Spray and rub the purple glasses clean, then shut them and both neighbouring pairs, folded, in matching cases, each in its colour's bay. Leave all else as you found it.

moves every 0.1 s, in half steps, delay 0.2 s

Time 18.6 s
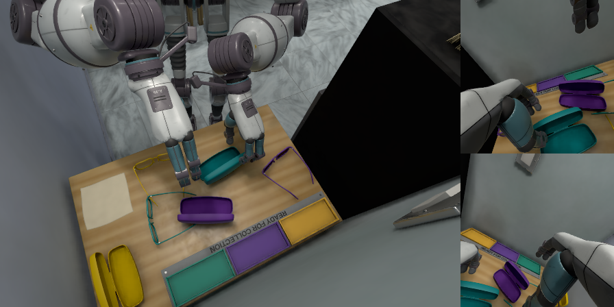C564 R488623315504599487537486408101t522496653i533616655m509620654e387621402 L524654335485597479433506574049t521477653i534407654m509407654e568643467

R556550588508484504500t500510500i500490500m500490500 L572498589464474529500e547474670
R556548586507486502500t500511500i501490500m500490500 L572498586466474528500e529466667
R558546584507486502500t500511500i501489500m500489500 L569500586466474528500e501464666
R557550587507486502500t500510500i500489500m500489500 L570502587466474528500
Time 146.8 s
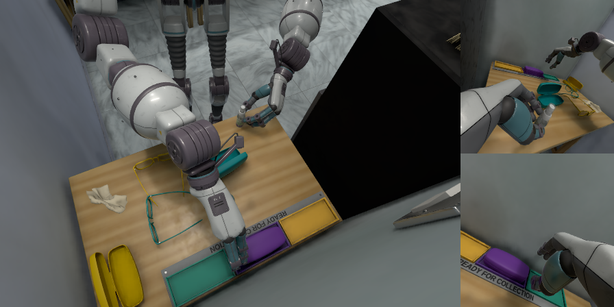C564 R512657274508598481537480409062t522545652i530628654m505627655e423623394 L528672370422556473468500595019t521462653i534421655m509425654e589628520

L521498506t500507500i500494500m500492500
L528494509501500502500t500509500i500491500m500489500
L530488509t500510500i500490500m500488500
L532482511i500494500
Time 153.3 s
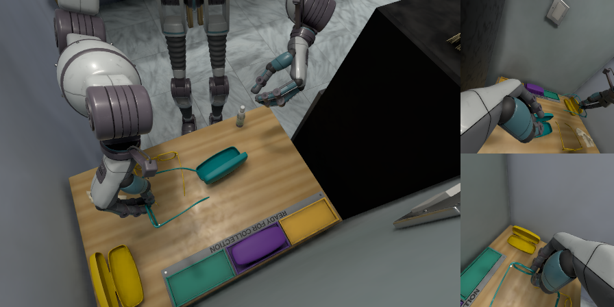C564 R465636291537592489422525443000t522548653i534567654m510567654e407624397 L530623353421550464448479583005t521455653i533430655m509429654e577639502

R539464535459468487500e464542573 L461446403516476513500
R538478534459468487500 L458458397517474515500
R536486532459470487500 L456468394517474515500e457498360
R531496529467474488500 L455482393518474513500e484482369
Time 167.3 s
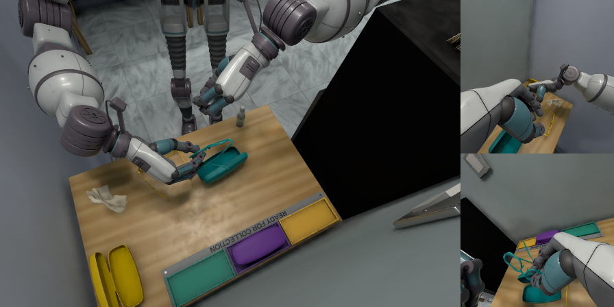C564 R493642328575539553549521415000t521546652i533566654m509565654e381627417 L496620350444582510533511594014t521459653i533424654m509425654e618604445

R538456572525492451500 L509494524458540493500
R539456574524492453500 L510494522457536494500
R537460568520494458500 L512496524454534494500
R530468553516494466500 L512496524452532495500
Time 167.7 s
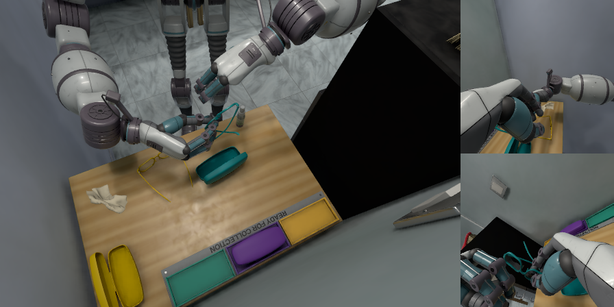C564 R501631343579503561560516421000t521546652i533566654m509565654e388636429 L498619354450587498559535573014t521459653i533424654m509425654e625597448

R519480533511496478500 L512496521449530495500
R507492515 L514500520449528495500
L512500518449526495500
L512500518448522493500
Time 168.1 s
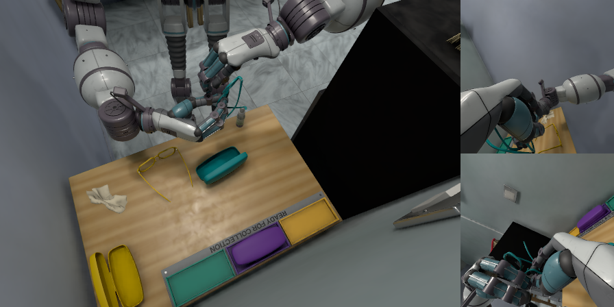C564 R504627349578489562563513423000t521546652i533566654m509565654e394641436 L501619358452584476573554542014t521459653i533424654m509425654e631591454

L514502517448518493500
L515502516449516495500
L516504513449514495500
L516504510447512494500
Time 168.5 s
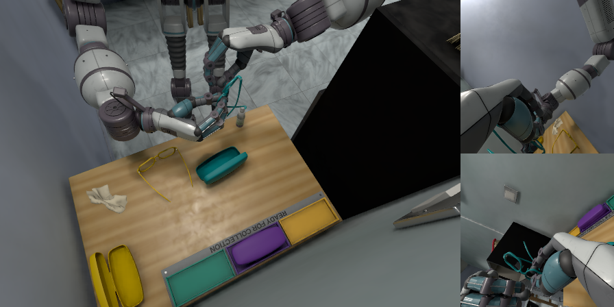C564 R504627349578489562563513423000t521546652i533566654m509565654e394640436 L504618361451573453580560510014t521459653i533424654m509425654e634589462

L516506510442510492500
L518506509441508491500
L518506503441504491500
L520506499440502492500e430582582
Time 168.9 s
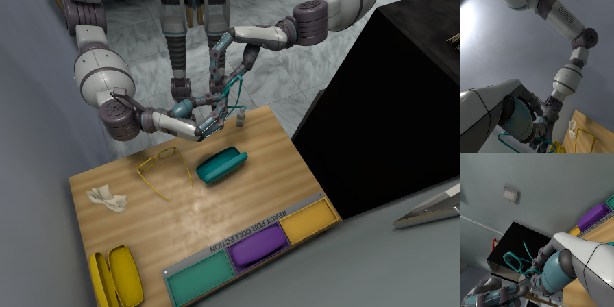C564 R504627349578489562563513423000t521546652i533566654m509565654e394640436 L508618362450551430582553480014t521459653i533424654m509425654e628602479

L520508496440500492500e421580577
L524508491442496492500
L524508486447494491500
L520508486457494491500
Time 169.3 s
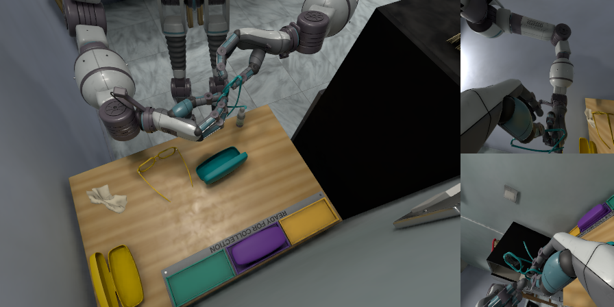C564 R504627349578489562563513423000t521546652i533566654m509565654e394640436 L513618360453520414585537462014t521459653i533424654m509425654e611619495

L514504489469496494500
L508502494485498497500
hold
hold
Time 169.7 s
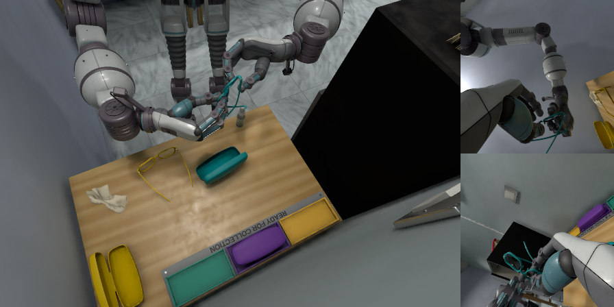C564 R504627349578489562563513423000t521546652i533566654m509565654e394640436 L516619358455505411587526458014t521459653i533424654m509425654e599627500

hold
hold
L488494492e485512491
L481492482500502503500e468526482
L479492481e471522477
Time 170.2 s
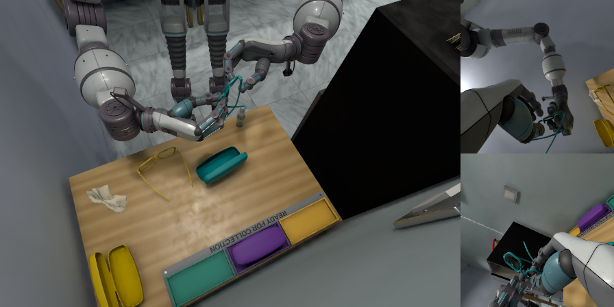C564 R504627349578489562563513423000t521546652i533566654m509565654e394641436 L515618358455505411587526458014t521459653i533424654m509425654e598628500

L482494484
Rt500516495i499494498m499494498 L484496487
L487500487
L489500486
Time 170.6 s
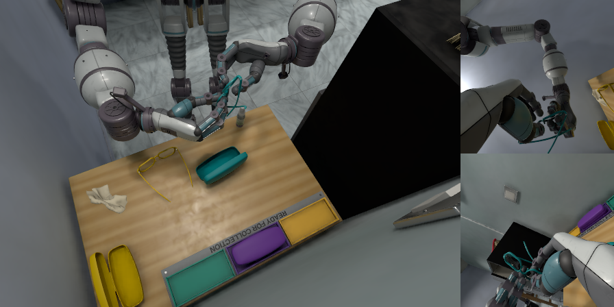C564 R504627349578489562563513423000t521546652i533566654m509565654e394640436 L511617354454505411586527457014t521459653i533424654m509425654e594631496

L488500489
L492500493
hold
hold
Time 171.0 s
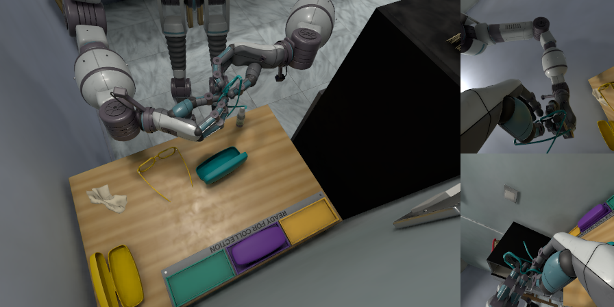C564 R504627349578489562563513423000t521546653i533566654m509565654e394641436 L509617352455505411586527457014t521459653i533424654m509425654e593632493

hold
L500500500500502497500t500495500i500503500m500503500
L500500497499502496500t500493500i500504500m500505500
L500500497499500496500i500504500m500505500
L500500497t500500499i500505500m500505500
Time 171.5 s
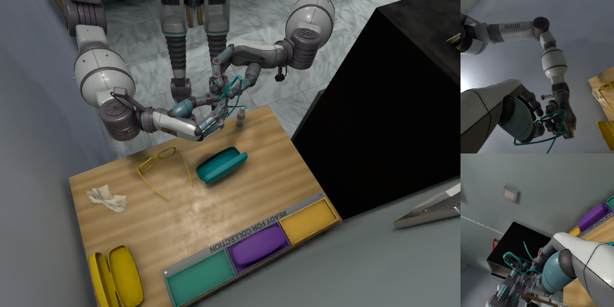C564 R504627349578489562563513423000t521546653i533566654m509565655e394640436 L509617352454505411586526457010t521457654i533426654m509427654e594632492

Li500505500m500505500
L500500500i500505500m499500500
Lt500499500i500501500m500501500
Lt501490497i499503498m500504498
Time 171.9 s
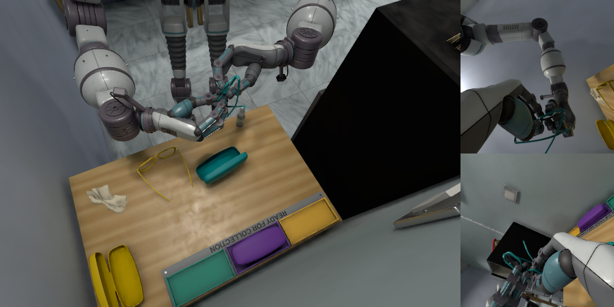C564 R504627349578489562563513423000t521546653i533566654m509565655e394640436 L509617352454505411587524457004t522457653i534432655m509432655e595632491

Lt502481494i498506497m499509496
Lt502476492i498510496m499511495
Lt502478492m499511494
hold
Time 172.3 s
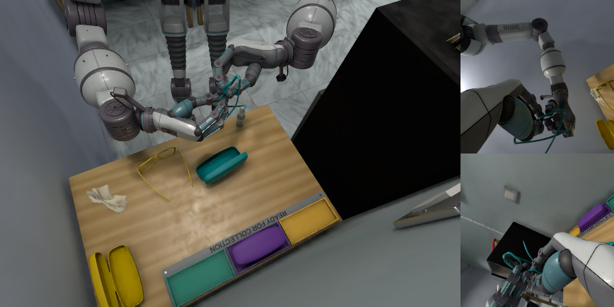C564 R504627349578489562563513423000t521546653i533566654m509565655e394640436 L509617351454505411587524457001t522454652i533433654m509433654e595632491

Rm499493496
hold
Rt500512496i499495498m499494497
Rt500504499i500498500m500498500
R499500498t500499500i500501500m501500500
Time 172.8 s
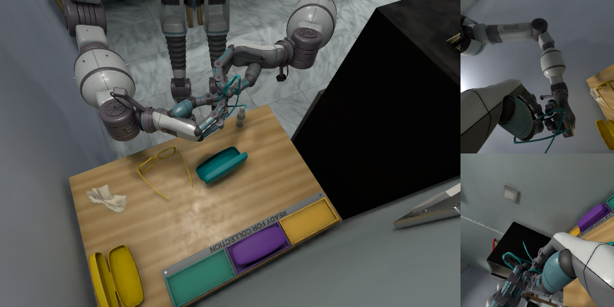C564 R504627349578489562563513423000t521546653i533566654m509565654e394640436 L509617351454505411587524457000t522453653i533433654m510433654e595632491

Rm500501500
R499500498i500501500
R492502491t500500499i500501500m500501500
R485502484t500498500i500503500m500503500
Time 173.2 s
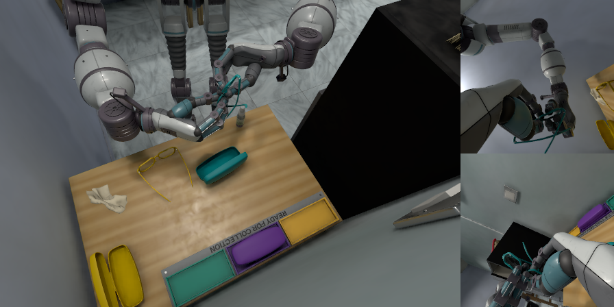C564 R504627349578489562563513423003t521544653i534568654m509567655e394640436 L509617351454505411587524457000t522453653i533433654m510433654e595632491

R481504479t500496500i500504500m500504500
R478504479
R474506477t500499500i500503500m500504500
R470506475i500502500m500504499
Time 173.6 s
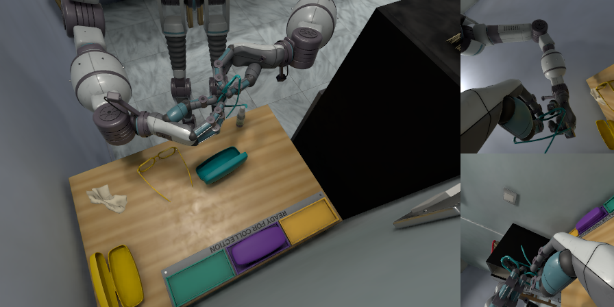C564 R500628345578489562563513423010t521541653i534571655m509570655e394640434 L509617351454505411587524457000t522453652i533433654m510433654e595632491

R469508474t500501500i500502500
R470506475
R482504487
hold
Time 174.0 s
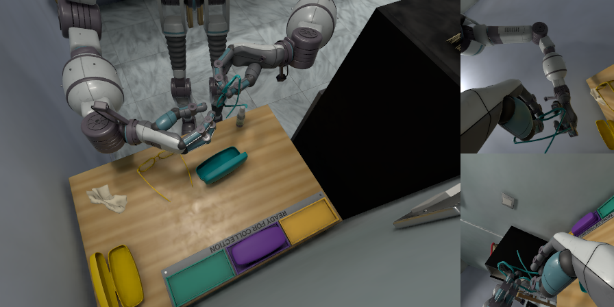C564 R493629339578489562563513423012t521541653i534574655m509574654e392638431 L509617351454506411587524457000t522453652i533433654m510433654e595632491

hold
hold
R495514481 L494498499512502496500
R489528458 L489496499524504491500
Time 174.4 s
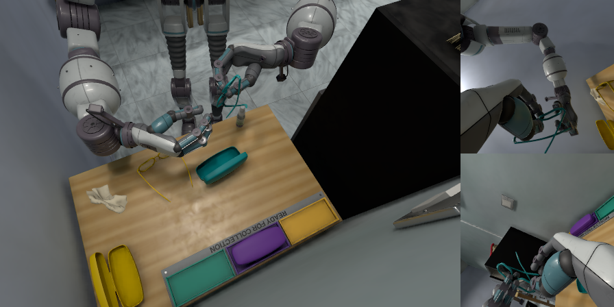C564 R493630339578489562563513423012t521541653i534574655m509574654e392638431 L509617352454506411587525457000t522453652i533433654m510433654e595632491

R484542433 L483492498537506485500
R483550421 L480494498547508482500e608412408
R483544431 L482494497552504481500e596408397
R487532452 L482494497551500480500
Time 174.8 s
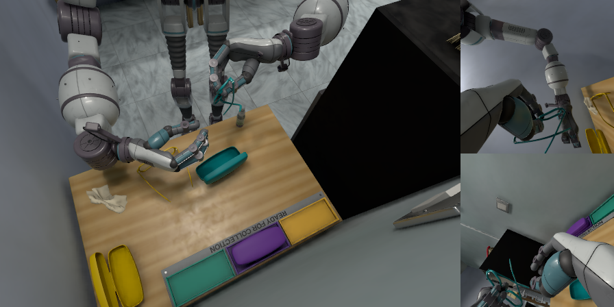C564 R489639325577489562563513424012t521541653i534574655m509574654e397635421 L505617351453536419588527461000t522453652i533433654m510433654e612619478

R493518475 L482494497549496478500
L484492493546490478500
L484496490546484478500
L486498488547480475500
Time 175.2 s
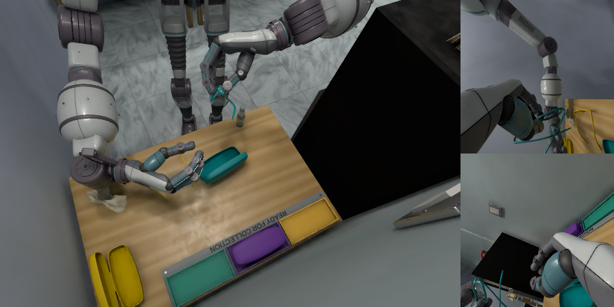C564 R488642320577489562563513424012t521541653i534574655m509574654e400633414 L502617351466568435594524475000t522453652i533433654m510433654e621606458

L487500487544474475500
L487502484541468475500
L487506484537464475500
L489506486531460475500
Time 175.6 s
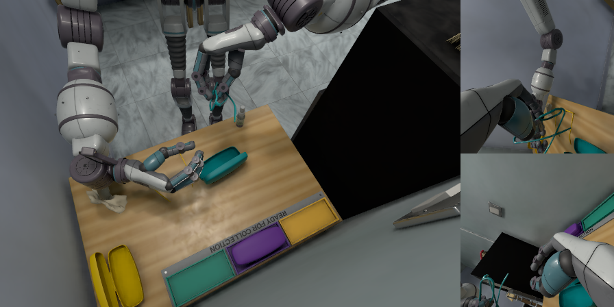C564 R488642320578489562563513424012t521541653i534574655m509574654e400633415 L500619348491589456599510501000t522453652i533433654m510433654e614606440

R500500500 L492508486526456474500
L492510483520454477500e438516439
L492514483514452479500
L493518485511450478500t501480493m498512494
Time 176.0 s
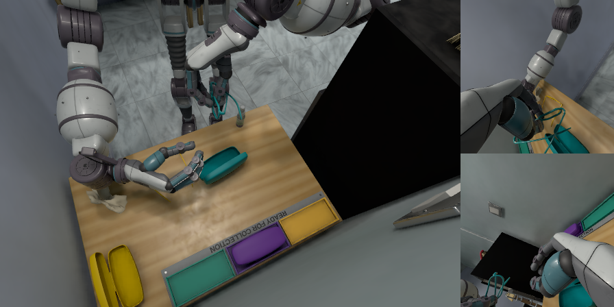C564 R488642320578489562563513423012t521541653i534574655m509574654e400633415 L500621346519595474594491533000t522453652i533433654m510433654e603608425

L496518485504448479500
L496520485496448483500
L497516490494464489500
hold
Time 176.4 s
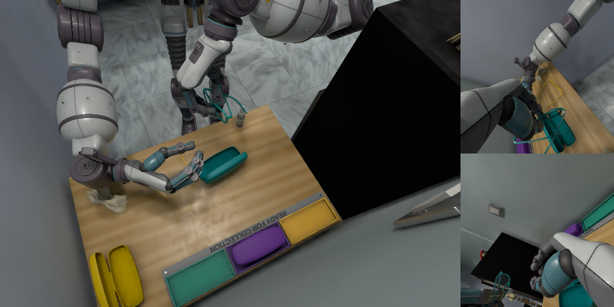C564 R488642320578489562563513423012t521541653i534574655m509574654e400633415 L500625343537592486576479562000t522453653i533433654m510433654e591612417

hold
hold
L500502503500500500500
hold
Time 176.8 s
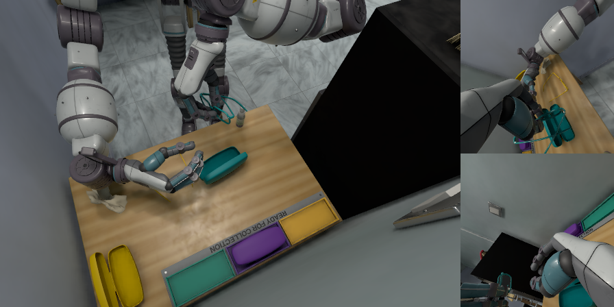C564 R488642320578489562563513423012t521541653i534574655m509574654e400633415 L500625343539591487571479567000t522453653i533433654m510433654e589613417

L499504498499492498500
L501512492494472492500
L502522486487456490500
L499526486480450491500
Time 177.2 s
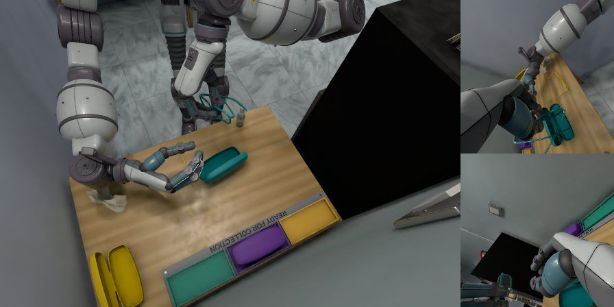C564 R488642320578489562563513423012t521541653i534574655m509574654e400633415 L500627342543589490561479576000t522453653i533433654m510433654e587614416

L502528486474452493500
L503526487468454495500
L504526489463456496500
L502530490460458499500
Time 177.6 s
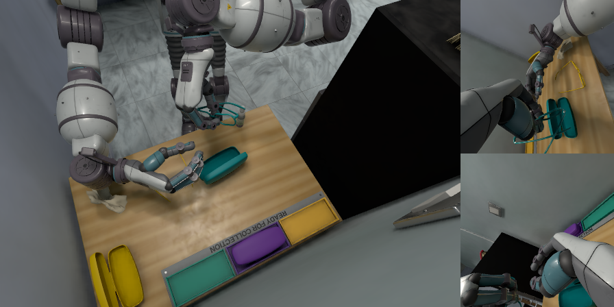C564 R488642320578489562563513423012t521541653i534574655m509574654e400633415 L501633339550586490530494595000t522453653i533433654m510433654e579620418

L504532489458460503500e481528528
L504532492455466505500e488526533
L505532491451470506500e492526538
L505534493451474506500e490528542
